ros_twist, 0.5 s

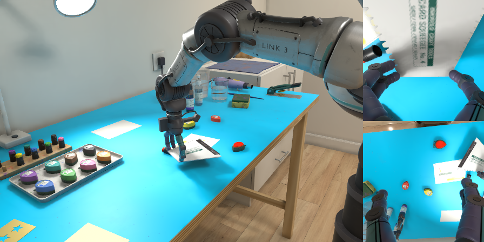R 379 -146 259, 0 0 -100, 0 100 0, 83, tips 0 -50 96, 8 49 97, -8 49 97. L 426 94 37, 0 -1 -100, -85 52 0, 58, tips 0 35 91, 8 -36 90, -8 -32 91. Camera 12 618 377, 56 -75 -36, -81 -59 -3

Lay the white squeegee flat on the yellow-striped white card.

right_twist: {linear: {x: 0.000, y: 0.000, z: 0.000}, angular: {x: 0.00, y: 0.00, z: 0.00}}
right_gripper: {position: 0.083}
right_thumb: {thumb_x: 0.000, thumb_y: 0.000, thumb_z: 0.000}
right_index: {index_x: 0.000, index_y: 0.000, index_z: 0.000}
right_middle: {middle_x: 0.000, middle_y: 0.000, middle_z: 0.000}
left_twist: {linear: {x: -0.013, y: -0.043, z: 0.001}, angular: {x: -0.01, y: 0.00, z: 0.70}}
left_gripper: {position: 0.043}
left_thumb: {thumb_x: 0.000, thumb_y: 0.000, thumb_z: 0.000}
left_index: {index_x: 0.000, index_y: 0.000, index_z: 0.000}
left_middle: {middle_x: 0.000, middle_y: 0.000, middle_z: 0.000}
